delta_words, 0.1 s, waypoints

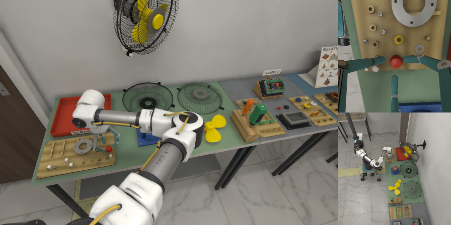R -260 750 479, 0 100 0, 33 0 94, 44, tips 0 -28 199, 25 14 200, -25 15 200. Base. Camera 1601, 4 72 69, 100 -6 0

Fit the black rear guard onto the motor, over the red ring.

R right 1 ccw 1 tipleft 1 open 1t500501500i500500500m500500500 B500500500
